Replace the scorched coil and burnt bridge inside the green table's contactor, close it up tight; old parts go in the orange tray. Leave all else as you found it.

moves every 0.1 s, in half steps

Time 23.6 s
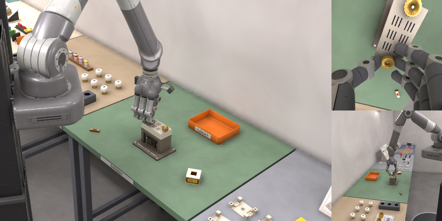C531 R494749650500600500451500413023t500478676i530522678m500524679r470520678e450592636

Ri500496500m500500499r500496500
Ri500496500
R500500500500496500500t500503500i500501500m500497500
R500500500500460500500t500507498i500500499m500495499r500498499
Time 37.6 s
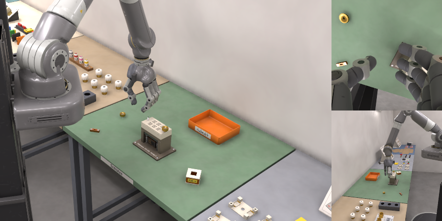C531 R487744664500600500585500448038t500468676i530529678m500530678r470530678e458588628

R550472437500598500500
R550472435500598500500
R548472435498598501500
R546472436498596501500
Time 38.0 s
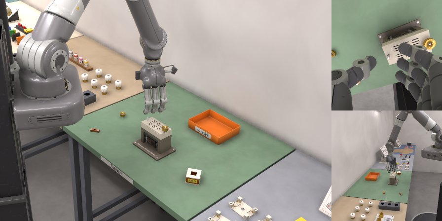C531 R498737650500600500525501403038t500468676i530530678m500530678r470530678e457583623

R549470437500598500500
R549472437500598500500
R549478437498594501500
R540500444498584501500e509508503
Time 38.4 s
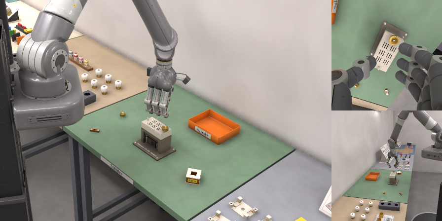C531 R508732636500600501453501412038t500468676i530530678m500529678r470530678e456580621

R531524456497568499500e522522509
R521540474497538499500e526528514
R508540491500512500500e524528515
R500524500500502500500e513516508
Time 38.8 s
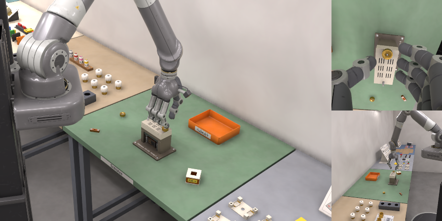C531 R512740631500600500432500427038t500468676i530530678m500529678r470530678e462585623

hold
hold
hold
R500516500t500501500i500499500
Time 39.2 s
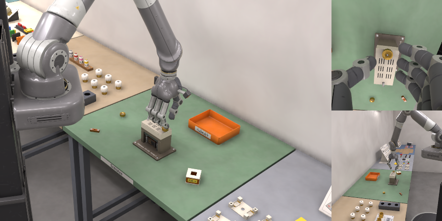C531 R512740631500600500432500427038t500468676i530530678m500529678r470530678e462586623

R500532500m500499500r500499500
R502538499
R500534500t500504500i500495500m500496500r500496500
R497524499t500512500i500488500m500489500r500488500
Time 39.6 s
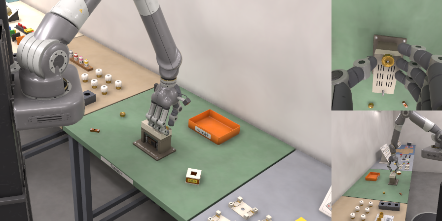C531 R511748631500600500432500427033t500471676i530526678m500527678r470527678e466591625

R499512498m500488500r500488500
Rt500505499i500497499m500498500r500498500
Rt500508496i500497498m500496498r500499498
Rt500514493i500495497m500492496r500496497
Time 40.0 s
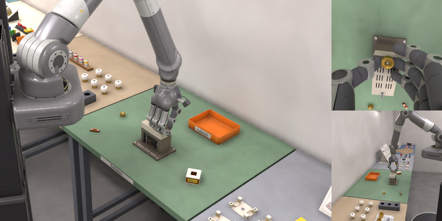C531 R512749631500600500432500427022t500478675i530518677m500523678r470520677e467592625

Rt500515493i500494497m500490496r500494497
R500498500500492500500t500516494i500493498m500488496r500493498
R497498499500450500500t500514495i500496499m500487496
R497498499500406500500r500498500
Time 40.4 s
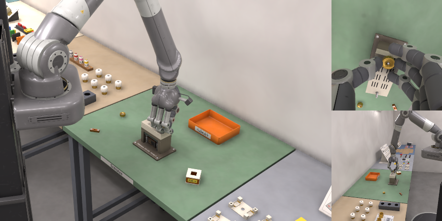C531 R512749632500600500454500411020t500480674i530511675m500524678r470513674e469591624

R497498497500386500500t500514495i500499500m500486496r500499500
R497498497500382500500i500499500
R499498496500382500500m500485496r500499500
R498498494500382500500t500515494i500499500r500499500
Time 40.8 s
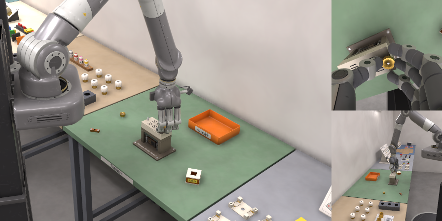C531 R511749632500600500540499408020t500481675i530510675m500524678r470512675e474589617

R500498494500384500500i500499500r500499500
R502498493500384500500r500499500
R503498495501382502500i500499500m500484495
R503498495501382502500e533498455
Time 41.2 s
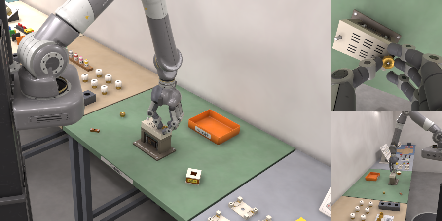C531 R510749632500600500597500474020t500480675i530509675m500523678r470511675e480589609

R504498494500382500500
R505498496500382500500r500499500
R506498498500384500500
R506500498500384500500
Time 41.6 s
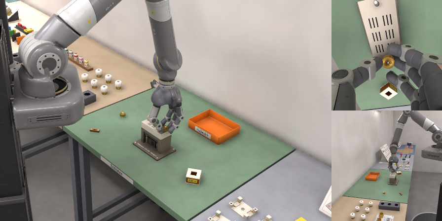C531 R510749631500600500581500559019t500481675i530509675m500523678r470510675e485589601

R506500500500382500500
R504500501500382500500
R504500501500382500500
R504500501500382500500
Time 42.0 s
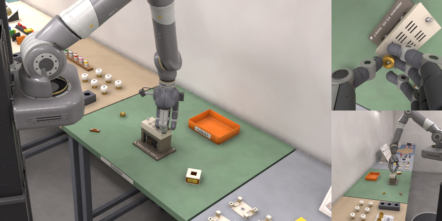C531 R511749630500600500504500600019t500481675i530509675m500524679r470510675e491590593

R505500503500386500500
R503500503500388500500
R501500504500390500500e527518455
R501500504501392502500t500513495i500499500m500484495
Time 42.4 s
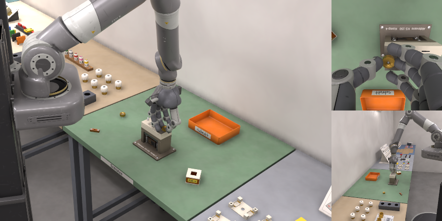C531 R512749631500600500428500569019t500481675i530509675m500524679r470510675e496593585

R501500502501394502500t500506498m500493498e526524453
R499500503500396500500t500499500i500501500m500501500
R498500501500438500500t500498500i500503500m500502500r500502500e501502497
R497500499500524500500t500497500i500504500m500503500r500504500e474476547
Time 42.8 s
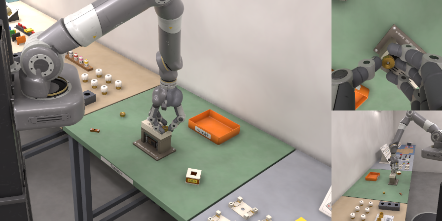C531 R512749631500600500402500522024t500479675i530510675m500526679r470511675e499597579

R498496501500590500500t500497500i500505501m500504500r500505501
R499496503500610500500t500493500i500511502r500510502e469476546
R501498497500612500500t500492500i500512502m500500499r500511502
R501498497500614500500t500495500i500511502r500510502
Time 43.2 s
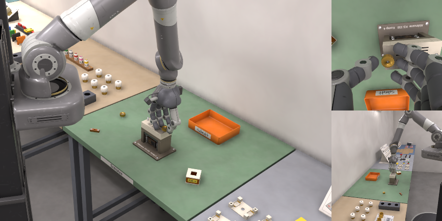C531 R512748631500600500451500587033t500472675i530521676m500528678r470522676e492591590

R498498501500616500500t500498501
R497498499500616500500i500504501r500504501
R497498499500614500500i500502501
R498500501500614500500
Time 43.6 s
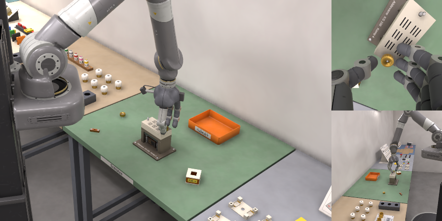C531 R511748631500600500538499593033t500471676i530526678m500527678r470526678e487589598

R498500501500616500500
R500500500500616500500
R500500500500616500500
R501500502500614500500
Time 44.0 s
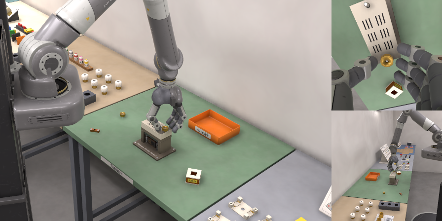C531 R511748631500600500596500528033t500471676i530527678m500527678r470527678e482588606

R499500503500614500500
R498500501500616500500
R500500500500614500500
R500500500500614500500
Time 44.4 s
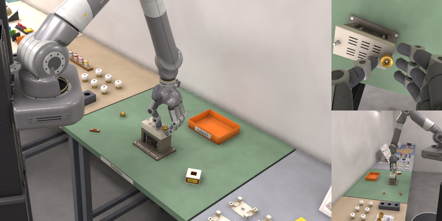C531 R511748631500600500582500443033t500471676i530527678m500527678r470527678e476588613

R500500500500614500500
R500500500500614500500e475506532
R501500502500614500500t500501500
R503500501500616500500t500507498i500497499m500497499r500498500
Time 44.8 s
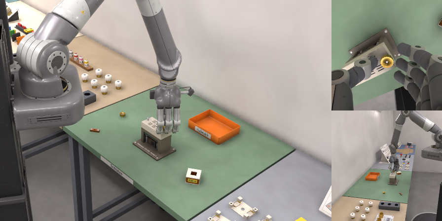C531 R511748631500600500506500400033t500471676i530527678m500527678r470527678e470590621

R502502499500616500500t500505500i500495500m500495500r500496501
R500504500500614500500t500505500i500490500m500490500r500490500
R500504500499600498500t500504500i500496500m500496500r500495500
R500502500499556498500t500504500i500495500m500501500r500495500
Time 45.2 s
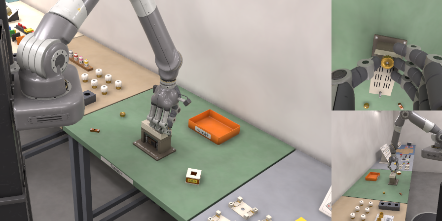C531 R511749631500600500434500425023t500477676i530520678m500523679r470520678e463594630

Rt500504500i500497500r500497500
Rt500504498i500498499m500494498r500498499
Rt500510496i500495498m500489497r500495498
Rt500516493i500492497m500486496r500492497
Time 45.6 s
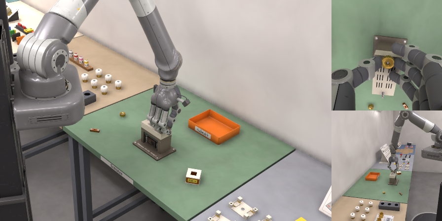C531 R511749631501600500432501426020t500479675i530515677m500523678r470515677e462594631

Ri500494498
R499500498500464500500t500513495m500488497r500497499
R497500499500416500500t500510496i500500501
R497500497498390501500t500508497i500501501m500488497r500502501
